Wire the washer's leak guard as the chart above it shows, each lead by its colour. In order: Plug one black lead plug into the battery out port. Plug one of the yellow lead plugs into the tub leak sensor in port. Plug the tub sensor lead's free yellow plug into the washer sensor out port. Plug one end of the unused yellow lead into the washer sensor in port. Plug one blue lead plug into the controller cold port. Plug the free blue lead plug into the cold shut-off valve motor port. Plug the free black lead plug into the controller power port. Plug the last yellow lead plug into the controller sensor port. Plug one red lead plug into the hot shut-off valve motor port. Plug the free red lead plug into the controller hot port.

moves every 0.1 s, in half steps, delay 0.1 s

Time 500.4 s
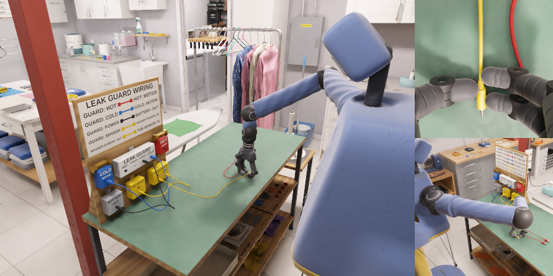C524 R552712593497600504446495584004t500483657i515506660m485513660e652583609

Rt500523486i500483487m500481488
Rt500524484i500480486m500478487
Rt500524484
R502496496m500478487
R502494496i500480486
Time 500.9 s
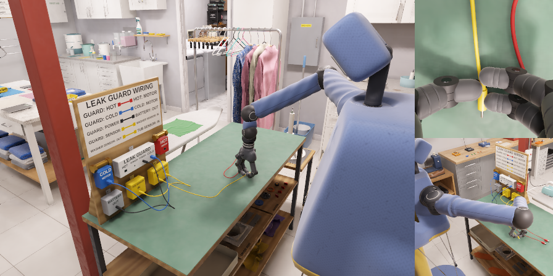C524 R553712593497600504445495584000t500487657i515505659m485511659e651583609

R500490497t500524483
R500482497t500521485i500481487m500479488
R502464496t500519488i500484490m500482491
R501448494t500518489m500483491
R501450494
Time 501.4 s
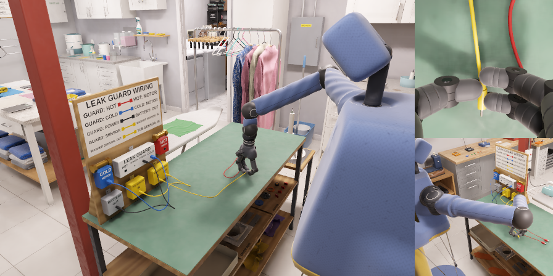C524 R553705593497600504446495584000t500487658i515504660m485511660e654581609

R499460496t500520487i500483489m500482490
R500476497
Rt500519487i500484489
hold
hold
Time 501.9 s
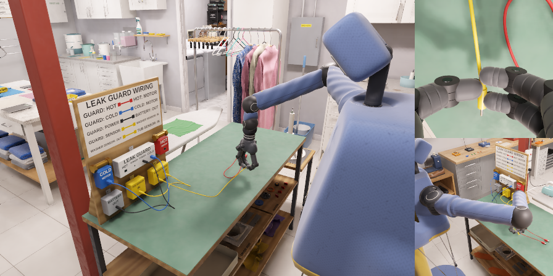C524 R553700592497600504446495584000t500487658i515505661m485511661e655579608

R495488493500496500500e492490499
R486476488500494500500
R476458480499488498500
R467442474499482498500
R458428468499478498500
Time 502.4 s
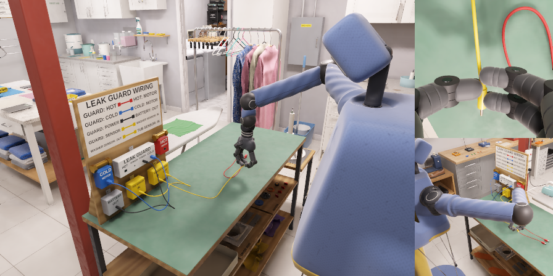C524 R548692589497600503438496578000t500487658i515505661m485511661e650574608

R452420463498476497500e449456497
R448414461498474497500t500520486i500482488m500481489e445450495
R446412462498474497500t500522484i500480486m500479487e444454493
R449414462499474496500t500524482i500479485m500477486e443454491
R448418461498472497500t500526481i500478484m500476485e442448487
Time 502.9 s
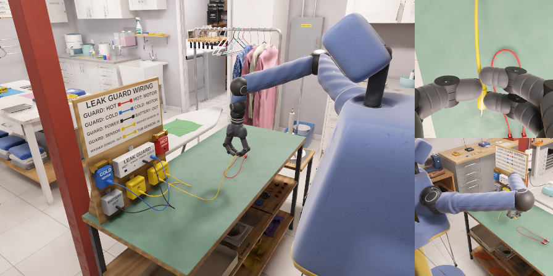C524 R534669579499600502421499561000t500487658i515504661m485510660e635561607

R443428457498470497500e434422475
R438440453499468496500t500525482m500477486e420400463
R430456449498466494500t500522484i500481486m500479487e410418463
R424472443498462494500t500519487i500483489m500482490e403454470
R420490441499458496500e397476472
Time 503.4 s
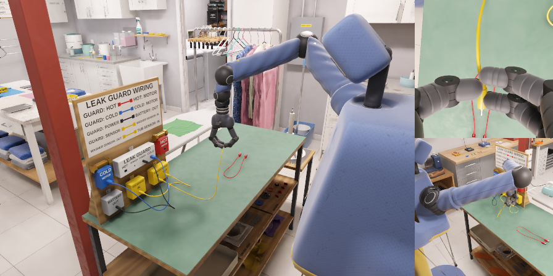C524 R516655566504600500406503533000t500487659i515504661m485510661e612540598

R418496438499458496500m500482489e391482466
R417498436499456496500t500521485i500482487m500481488e389486460
R415496435499456496500t500523483i500480485m500479486e391488456
R417496436499458496500t500525481i500478484m500477485e395488451
R415498435502456496500t500526480i500477483m500476484e395488444
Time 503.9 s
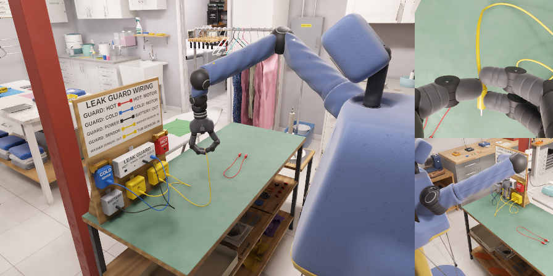C524 R493655550509600502401509492000t500487659i515504661m485510661e581534585

R417498436502456496500e398490437
R417496436502456496500e403492434
R418496438503458498500e406494432
R419498440503458498500e411494428
R420498438503458498500e415496423
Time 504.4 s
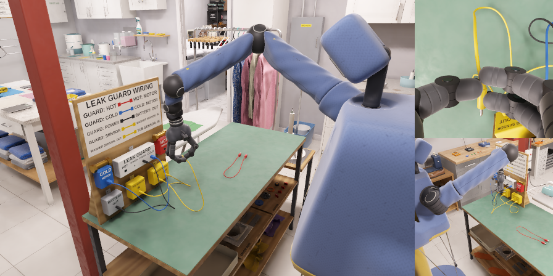C524 R469655533511599509413514452000t500487659i515504661m485510661e554530565

R423498439503460498500e421498421
R426498442503460498500e426500422
R425498445504462499500e431502422
R429500454504466499500e437506427
R434502468504472499500e445512436
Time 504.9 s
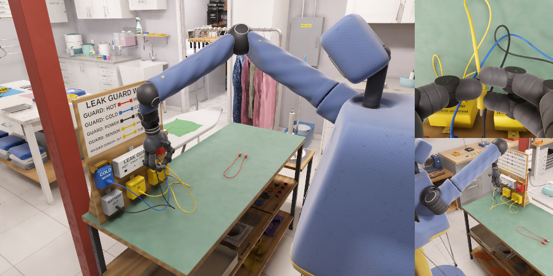C524 R448655519510598516437519425000t500487659i515504661m485510661e534529543

R439506489503482500500e456518450
R446510506501490502500t500524482i500479485m500478486
R455510516
R465508520501498502500
R477504516
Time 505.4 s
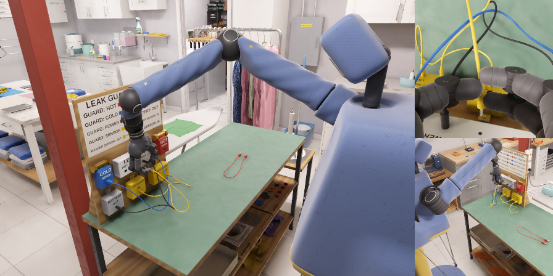C524 R434658521509598518445520419000t500487659i515504661m485510661e525534534

R487502506t500521485i500482487m500480488
R493500500t500520486i500483488m500482489
R499498498501500502500
hold
hold
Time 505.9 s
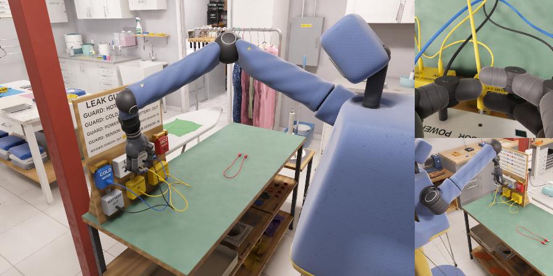C524 R432659522508598518445520419000t500487659i515504661m485510661e525535533

hold
hold
R496498498
R493498500
R490496502
R489496505
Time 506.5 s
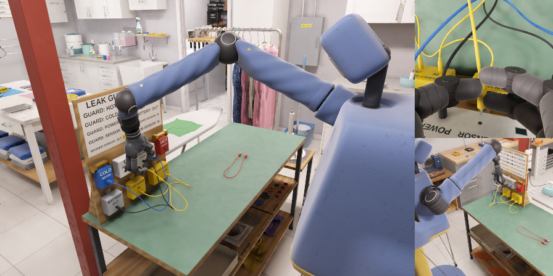C524 R431659523508598518445519419000t500487659i515504661m485510661e524535533

R489496505
R491498504
R491498504
R494498502
R497496500
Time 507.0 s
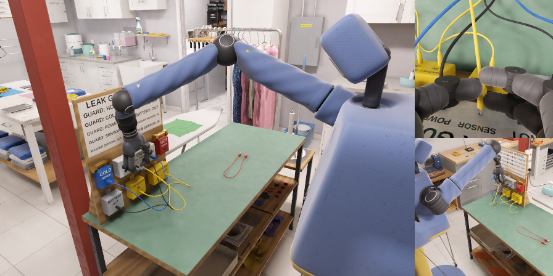C524 R428659525508598518445519419000t500487659i515504661m485510661e522537531

Rt500522484i500481486m500480487
Rt500524482i500479485m500478486
Rt500526480i500478483m500476484
hold
R499496498
R496496501
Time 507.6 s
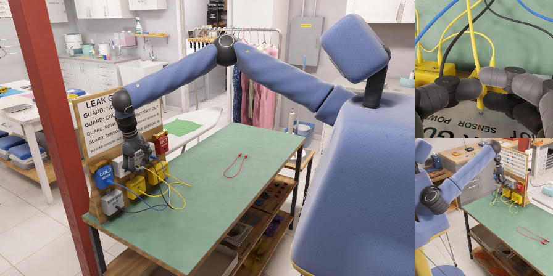C524 R428659525508598518445519419000t500487659i515504661m485510661e522537531

R491494501
R490494502
R491496501
hold
hold
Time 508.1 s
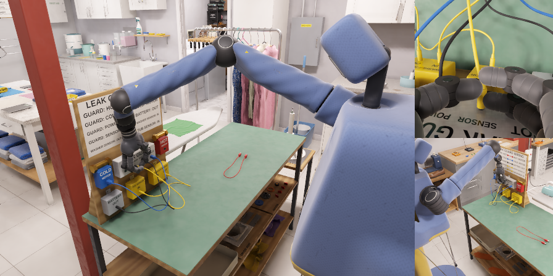C524 R426659526508598518444520419000t500487659i515504661m485510661e521538530

hold
R494494502
R491494504
R486494505e490504485
R485494506
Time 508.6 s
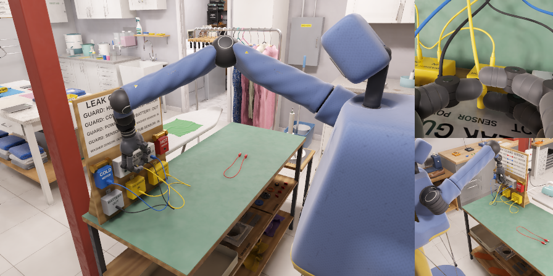C524 R425659526509598518445519419000t500487659i515504661m485510661e521538529

R486494505
R484494509
hold
hold
R489494505
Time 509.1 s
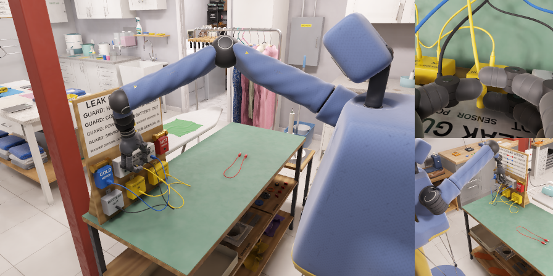C524 R425659526508598518445520419000t500487659i515504661m485510661e520538529

R494496502
R499496498
R501498494
R501498494
R502496496
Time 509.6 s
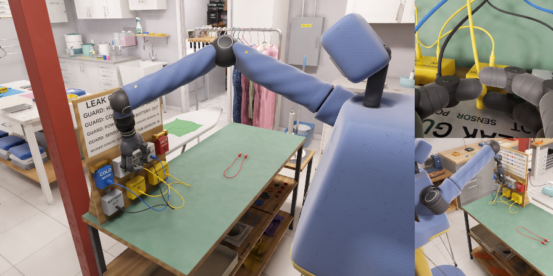C524 R425659526508598518444519419000t500487659i515504661m485510661e521537530

hold
hold
Rt500525481i500480485m500478485
Rt500516488i500490490m500487490
Rt500500496i500508496m500503496
Rt500488501i500518499m500514499
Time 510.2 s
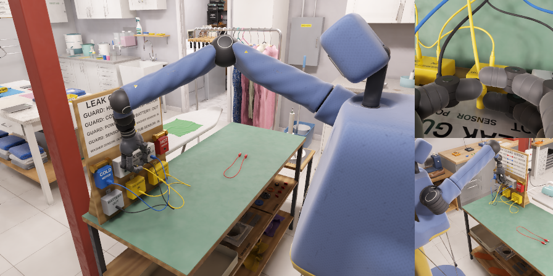C524 R425659526508598518444519419000t500487659i515506660m485511660e521537530

Rt500486500i500520500m500515500
Rt500486501i500517501m500514501
Rt500494500i500508501m500506501
Rt500499500i500502500m500501500
Ri500499500
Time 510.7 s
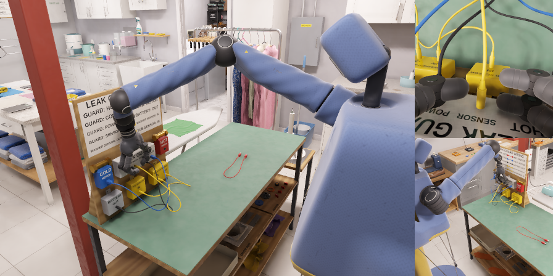C524 R425659526508598518445519419031t500472659i515526660m485525660e521537530

hold
Rt500501500
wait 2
R501494494
R503488493
R506478488
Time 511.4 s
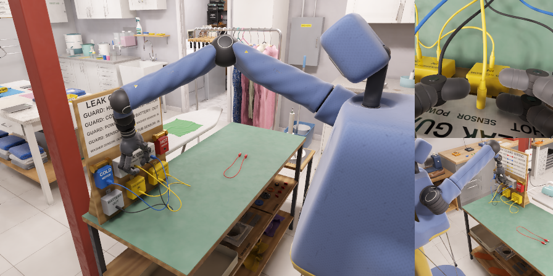C524 R425658526508598518445519419029t500474659i515525660m485525660e521537530

R513472484
R528468473498500501500
R542468466
R559472462498502501500e533472526
R569476462497504502500e540472536
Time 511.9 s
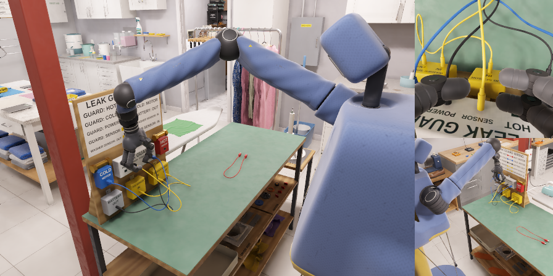C524 R433651520507598518444518419029t500474659i515525660m485525660e528529534

R574482480496506501500e544482550
R573488507496512501500e547492560
R571496538496520501500e554500570
R569500564494526499500e558508576
R568502580494530499500e562512579
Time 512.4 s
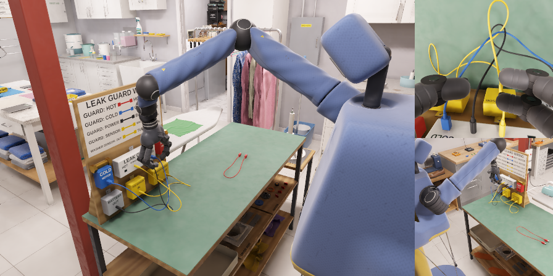C524 R453648522506599514434514426029t500474659i515525660m485525660e544525552

R566502583496530501500e565514576
R567502585498530501500e569516574
R567502585498530501500e570516568
R567504585498532501500e572516564
R567504585498530501500e574518561
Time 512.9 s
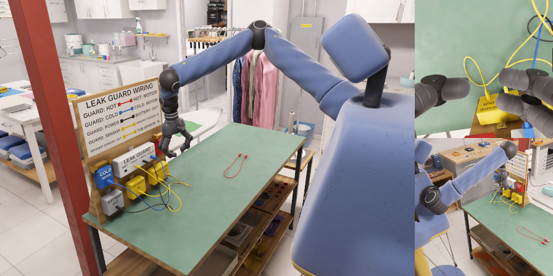C524 R471649546507599508416511447029t500474659i515525660m485525660e565528572

R567502585498530501500e577518558
R566500583498530501500e577518554
R567500585498530501500e580520552
R567502585500530503500e579522547
R567502585500530503500e581522543
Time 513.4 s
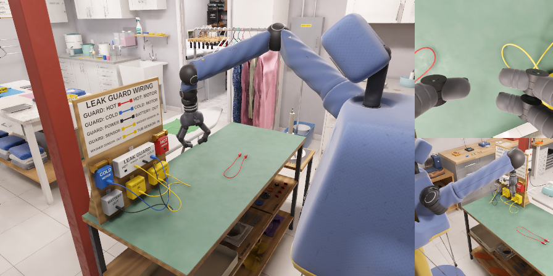C524 R490651571507600504404508474029t500474659i515525660m485525660e588532587

R567502585500530503500e581522539
R567502585500530503500e578524535
R566502583500530503500e575524531
R568504584501530502500e574528529
R566506581501528502500e570526524
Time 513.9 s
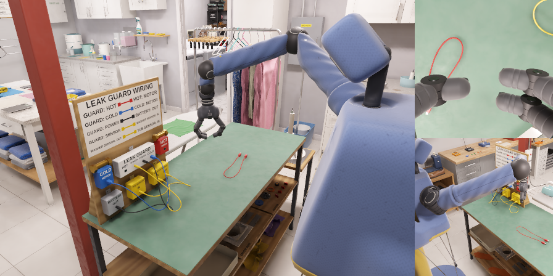C524 R508653595504600500400504503029t500474659i515525660m485525660e611538597

R561512577501524502500e564526521
R556520570501520502500e554530518
R550530565501516502500e546532517
R547538560501512502500e538534515
R547544557501510502500
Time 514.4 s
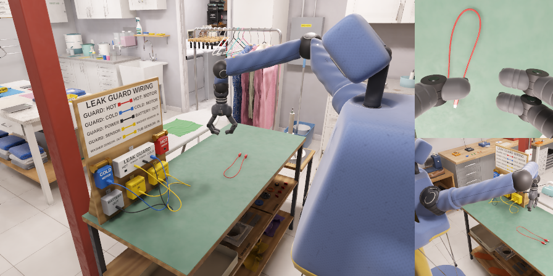C524 R524659616502600499403502523029t500474659i515525660m485525660e627545602

R545544554503508500500
R543544555503508500500
R545546554500508500500e524530510
R546544556501508502500
R545544557503508500500
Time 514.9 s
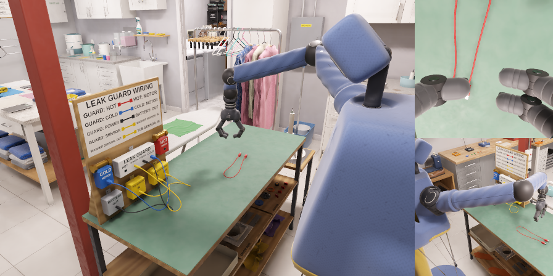C524 R536673632501600499405502530029t500474659i515525660m485525660e636554605

R546546556503508500500e528558515
R544544552501508502500
R540540547501508502500
R532530539501506502500
R523520526503504500500
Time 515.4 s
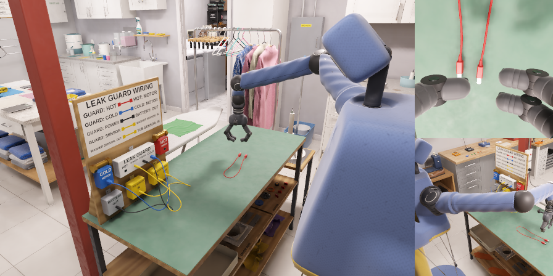C524 R548685647500600499407501537029t500474659i515525660m485525660e643565607

R516512516
R506504505
hold
R500496497
R500496497500502500500
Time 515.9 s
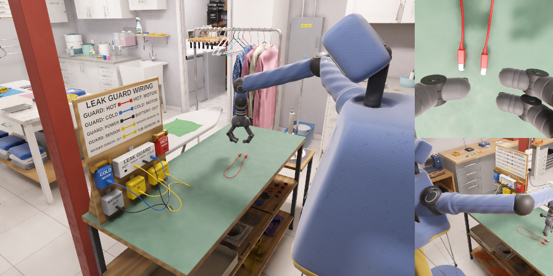C524 R550688651500600500408500539029t500474659i515525660m485525660e644566608

hold
R500496497500500500500
Rt500504500i500496500m500496500
R498506494499500496500t500503499i500498499m500498499
R496520491500498490500t500510495i500492497m500492497
R492542486500498483500t500501499i500498499m500498499
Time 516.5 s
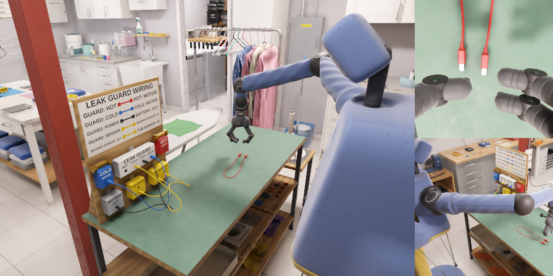C524 R550690650503600499408503539023t500477658i515522660m485522660e639567608

R492560481500498476500t500507496i500493497m500493497e391512501
R490564482501498473500t500497503i500501502m500501502e381522498
R491556484501498477500t500502500i500497500m500497500e397530496
R498544487500500486500t500496503i500503502m500503502
R501528494500500493500i500502501m500502501
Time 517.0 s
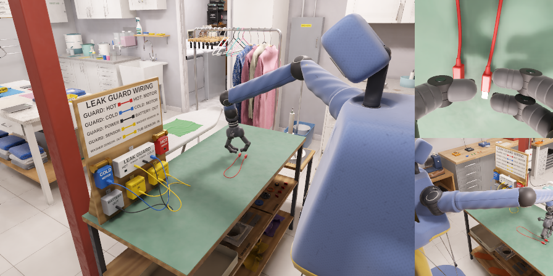C524 R548706647523597499410522537015t500481657i515518659m485518659e616571607

R503520498
R502514499
R500508497
R500506497
R500506497i500503502
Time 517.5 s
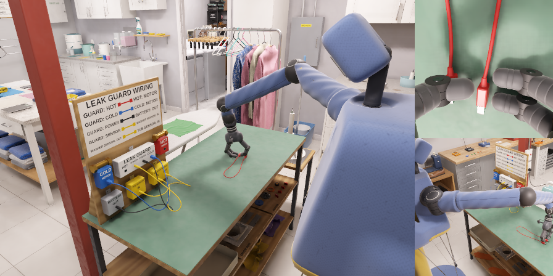C524 R548710647525597499410523538019t500478659i515518658m485520660e614574607

hold
Ri500505503
hold
Rt500505500i500500503m500496500
Ri500498502
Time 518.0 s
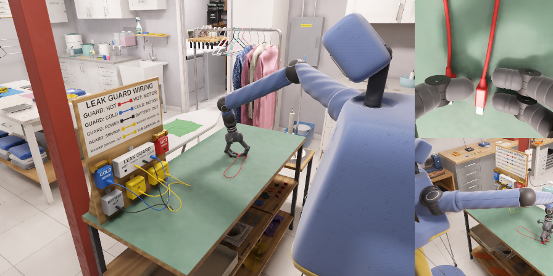C524 R548711647524597499410522538018t500478658i515517658m485520660e614574608

Rt500505500i500498502m500495500
Rt500504500i500497501m500495500
Rt500504500i500497501m500495500
Rt500499500i500497501m500495500
Ri500496501m500501500
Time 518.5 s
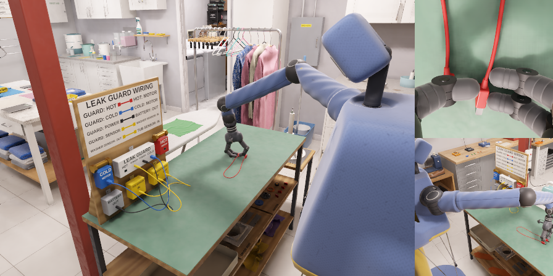C524 R548710647524597499410522538008t500484659i515514659m485514660e614574608

hold
Ri500496501
Ri500496501
Ri500496500
Ri500495500
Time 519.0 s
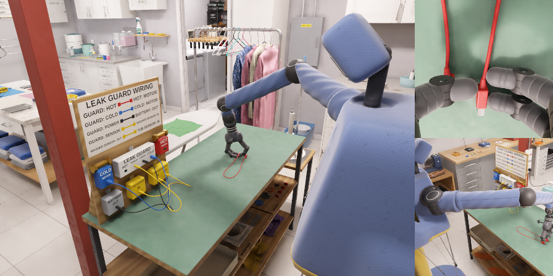C524 R548710647524597499410522538009t500482659i515511660m485515660e614574608

Ri500495500
hold
Ri500495500
Ri500495500
Ri500495500
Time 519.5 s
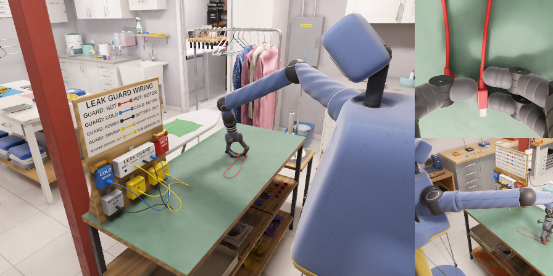C524 R548710647524597499410522538008t500481659i515507660m485516660e614574607

Rt500506498i500497498m500496498
Rt500516491i500489492m500487493
Rt500525484i500482487m500480488
Rt500526482i500480486m500478487
R505502497t500525482
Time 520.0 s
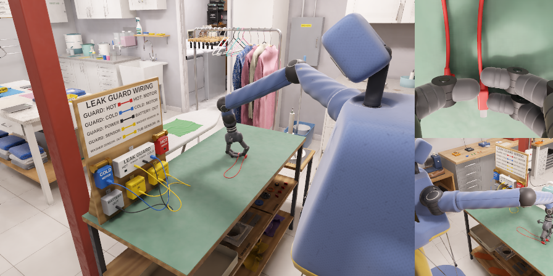C524 R548711647524597499410523538002t500485658i515506658m485513659e614574607

R505498497t500525482i500480487
R502494496m500479488
R499488496i500479487
R495470496i500480488m500480489
R491452497t500521485i500482489m500482490
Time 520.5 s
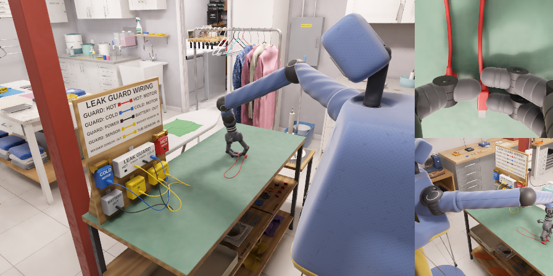C524 R548708647525597499410524537002t500485659i515506659m485513659e614572607

R488448496t500519487i500484491m500484492e485476493
R489454495
R493472497
R499490498
hold
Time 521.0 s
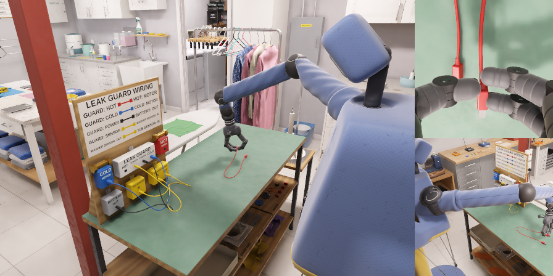C524 R545699647525597499410524537002t500485659i515506660m485513660e613567606

hold
R495492489502496503500
R486486476505490511500
R474476460507484520500
R465466446506478530500t500521486i500483490m500483491
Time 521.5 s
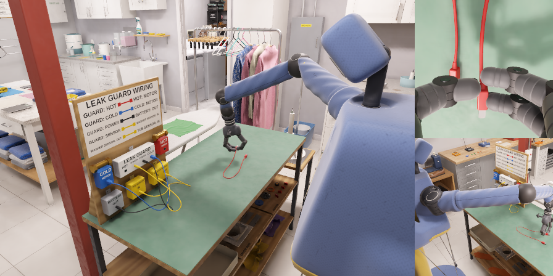C524 R543698644520598503407518533002t500485659i515506660m485513660e616566607

R455460432507472539500e604496506
R446458423507468544500t500523484i500481488m500481489e617520506
R444458420503466547500t500525481i500479486m500479487e618546505
R442460421500464549500t500526480i500478485m500478487e615548500
R443460422497464548500e604544496
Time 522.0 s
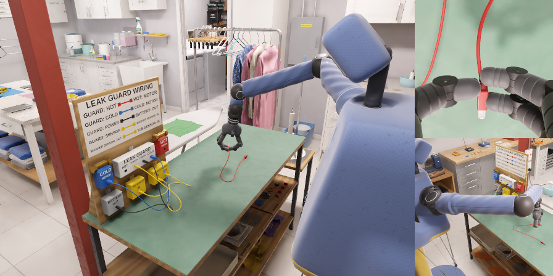C524 R526687623476597508403476502001t500485659i515505659m485513659e650570608

R442458421494466548500e593544494
R442460421490466548500e578546492
R441462422488464550500e568546492
R442464424486464549500e551544493
R442464424483464549500e534542496
